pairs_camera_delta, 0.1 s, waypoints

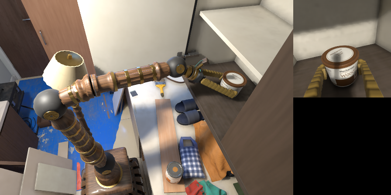R 419 -63 957, 90 23 37, 7 75 -65, 103. Camera 1325, 1 -66 -75

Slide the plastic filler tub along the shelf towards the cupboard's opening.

position x=-22 y=+4 z=-7 rotation rx=-0.3 ry=+0.4 rz=+0.1 grip=-8
